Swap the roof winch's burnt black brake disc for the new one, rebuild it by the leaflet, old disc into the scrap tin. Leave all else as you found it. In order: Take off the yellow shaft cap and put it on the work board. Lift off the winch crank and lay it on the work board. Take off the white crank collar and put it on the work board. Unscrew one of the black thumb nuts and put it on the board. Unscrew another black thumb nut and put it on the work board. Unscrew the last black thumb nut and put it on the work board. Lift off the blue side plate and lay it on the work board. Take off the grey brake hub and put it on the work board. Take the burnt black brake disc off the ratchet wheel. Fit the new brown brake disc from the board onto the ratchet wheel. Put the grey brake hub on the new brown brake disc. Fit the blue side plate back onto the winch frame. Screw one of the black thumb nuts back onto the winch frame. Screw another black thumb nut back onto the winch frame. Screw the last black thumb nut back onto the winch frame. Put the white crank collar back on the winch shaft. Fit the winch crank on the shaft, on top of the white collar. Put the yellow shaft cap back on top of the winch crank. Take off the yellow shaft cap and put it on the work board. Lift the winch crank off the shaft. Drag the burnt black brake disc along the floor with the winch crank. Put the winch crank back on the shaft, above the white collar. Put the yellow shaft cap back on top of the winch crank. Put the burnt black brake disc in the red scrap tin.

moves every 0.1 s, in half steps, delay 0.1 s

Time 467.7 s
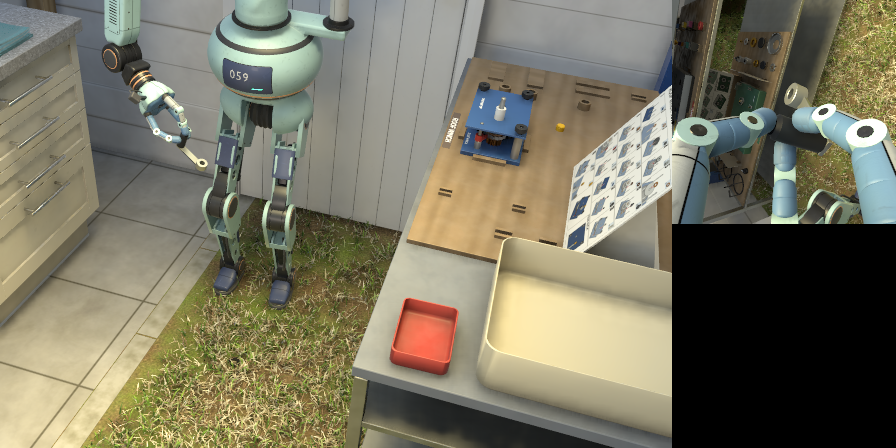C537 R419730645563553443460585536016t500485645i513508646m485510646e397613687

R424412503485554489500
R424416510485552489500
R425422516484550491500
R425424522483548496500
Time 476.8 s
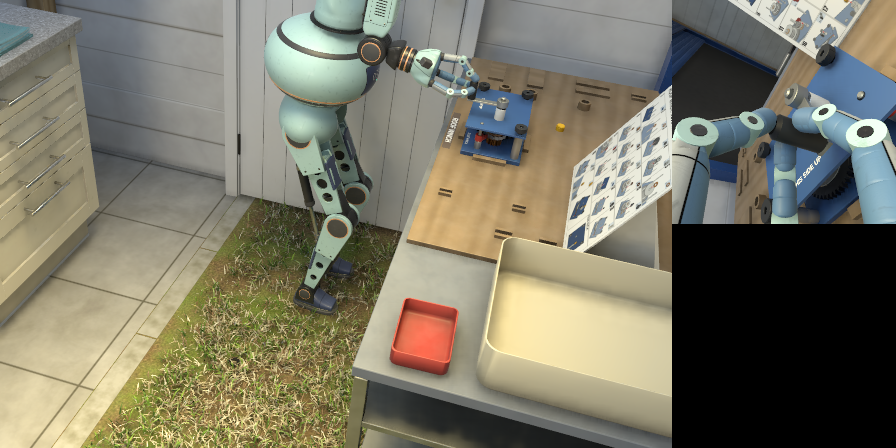C537 R595689651593517469484598505016t500485645i513508646m485510646e542591678

hold
Rm533489477
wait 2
Rt500510495i470489479m529486480
Rt500505498i486495493m515495493
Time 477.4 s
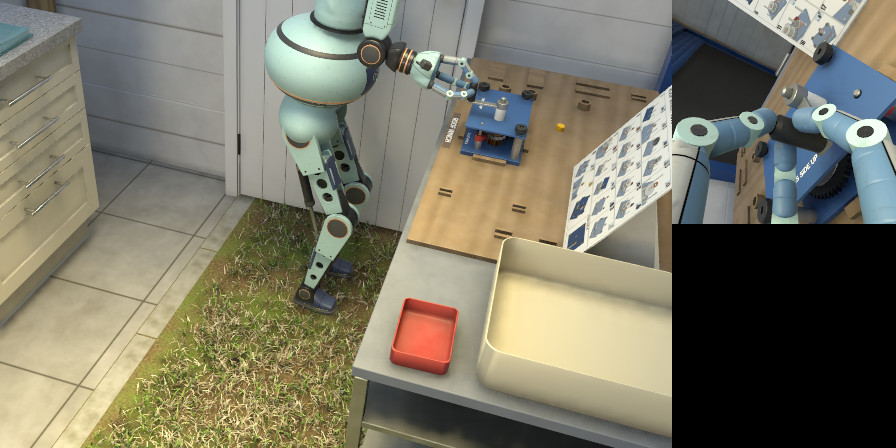C537 R595689651593517469484598505016t500485645i513508646m485510646e542592677

Rt500499500i500501500m500501500
Rt500498500i502502500m498502500
Rt500496500i503503500m497502500
Rt500486500i511507500m489506500
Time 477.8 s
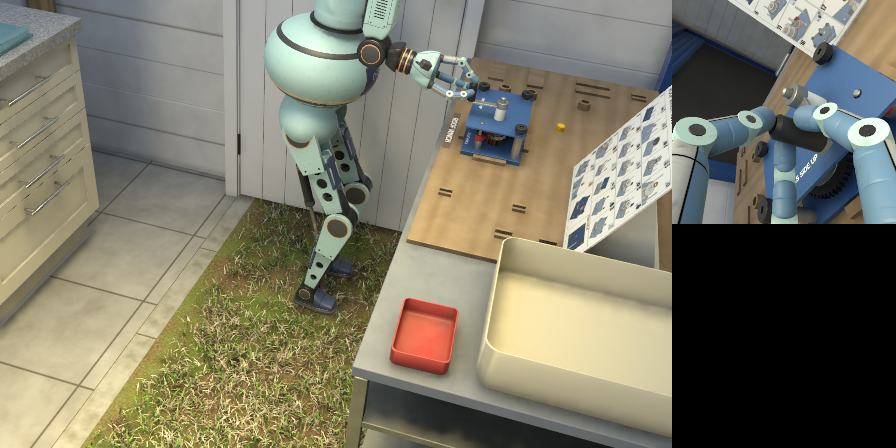C537 R595689651593517469484598505020t500484646i515509646m483511646e542592677

Ri513508500m487507500
Ri510505500m492504500
Ri504502500m498500500
hold
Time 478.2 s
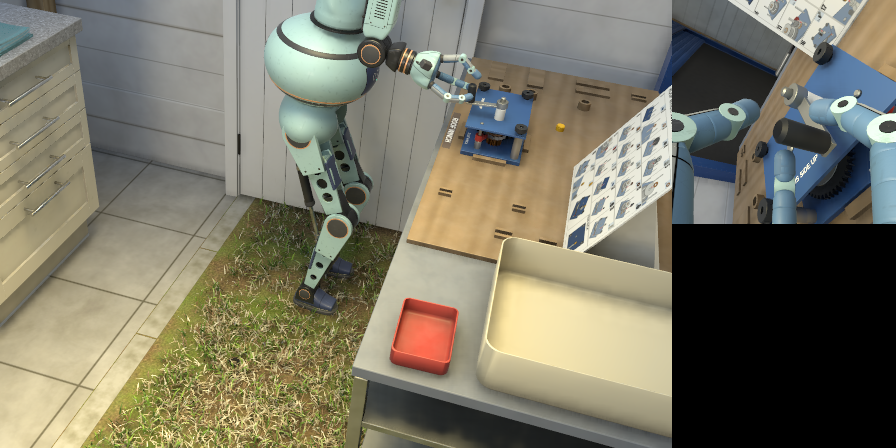C537 R595689651593517469484598505044t500471646i525515646m473516646e542592677

Ri499499500
hold
Rt500499501
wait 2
R487500505
R473498508
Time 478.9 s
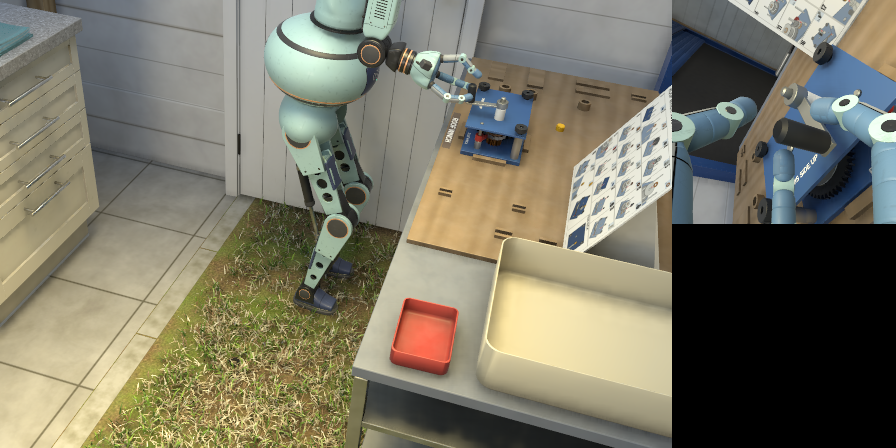C537 R595689651593517469484598505046t500469647i526515646m473515646e542592677

R466496511
R466496511
R469496510
R475498507
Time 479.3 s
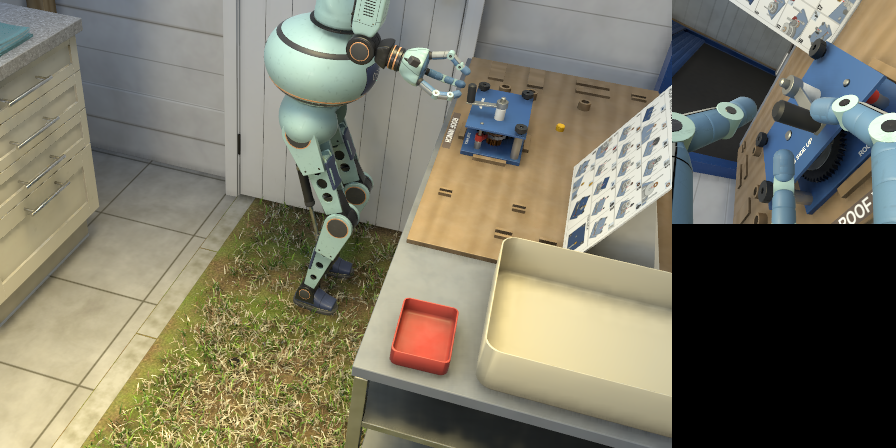C537 R588689653593517469484598505046t500469647i526515646m473515646e537591677

R486500503
R496500501
hold
hold
R518474502485486499500t500505500i496498501m503498501
